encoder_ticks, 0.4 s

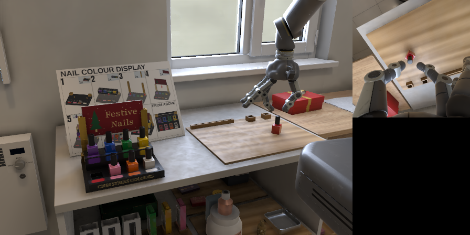R joints 16 50 6 74 -23 66 -100, 714 -140 917, 0 1 -100, 29 96 1, 28, tips 0 -27 175, 30 124 157, 0 24 178, -30 123 158. Torso joints 774. Camera -232 450 1260, 92 -20 -34, -21 -98 -1
2226,2615,2115,2891,1785,2801,908,28,0,-27,175,30,124,157,0,24,178,-30,123,158,774

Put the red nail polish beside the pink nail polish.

2229,2630,2112,2888,1788,2782,916,28,0,-27,175,30,124,158,0,25,178,-30,125,157,774
